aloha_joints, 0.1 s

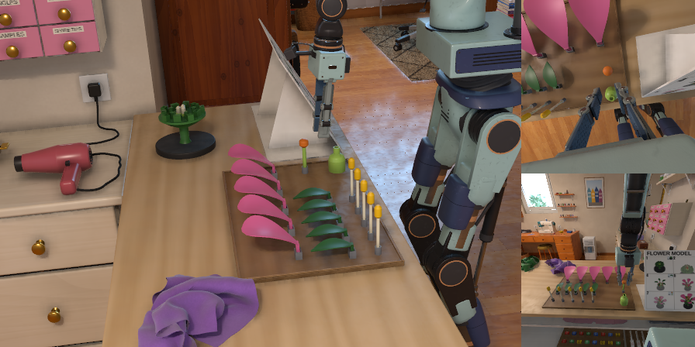R joints -46 34 -23 128 36 18 -13, 398 163 906, 11 1 -99, 9 -100 0, 32. Torso joints 440. Base. Camera 650 1708 1527, -6 -90 -42, -99 10 -7
[-0.795, 0.601, -0.398, 2.226, 0.631, 0.307, -0.223, 0.23, 0.440, 0.000, 0.000, 0.000]

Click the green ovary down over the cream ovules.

[-0.760, 0.597, -0.329, 2.292, 0.667, 0.243, -0.248, 0.23, 0.440, 0.000, 0.000, 0.000]
